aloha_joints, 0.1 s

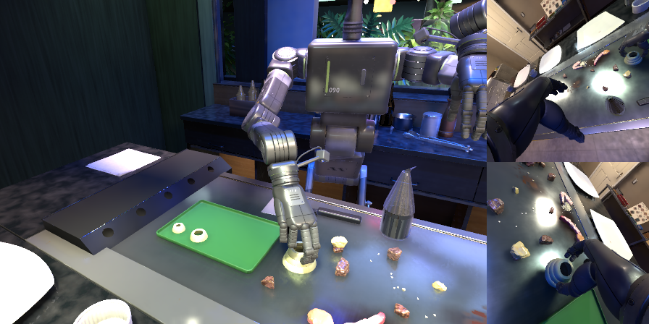R joints 63 7 -39 49 42 -63 -9, 678 -74 856, 0 0 -100, 85 52 0, 56, tips 15 11 124, 24 83 125, 6 83 125, -10 41 65, -21 40 59. L joints 84 48 -54 110 63 -98 50, 504 223 1099, 0 0 -100, -100 0 0, 96, tips 15 12 123, 21 -106 124, 4 -106 125, -13 -107 122, -28 -104 102. Torso joints 288. Base. Camera 1230 -24 1296, -88 -28 -40, -29 96 -3
[1.466, 0.844, -0.948, 1.915, 1.094, -1.708, 0.876, 1.00, 0.015, 0.012, 0.123, 0.021, -0.106, 0.124, 0.004, -0.106, 0.125, -0.013, -0.107, 0.122, -0.028, -0.104, 0.102, 1.099, 0.124, -0.684, 0.859, 0.741, -1.094, -0.156, 0.59, 0.015, 0.011, 0.124, 0.024, 0.083, 0.125, 0.006, 0.083, 0.125, -0.010, 0.041, 0.065, -0.021, 0.040, 0.059, 0.288, 0.000, 0.000, 0.000]

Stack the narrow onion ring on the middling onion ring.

[1.466, 0.844, -0.948, 1.916, 1.094, -1.708, 0.876, 1.00, 0.015, 0.012, 0.123, 0.021, -0.106, 0.124, 0.004, -0.106, 0.125, -0.013, -0.107, 0.122, -0.028, -0.104, 0.102, 1.108, 0.128, -0.681, 0.871, 0.743, -1.111, -0.151, 0.59, 0.015, 0.011, 0.124, 0.024, 0.082, 0.125, 0.006, 0.083, 0.125, -0.010, 0.040, 0.066, -0.021, 0.040, 0.059, 0.288, 0.000, 0.000, 0.000]
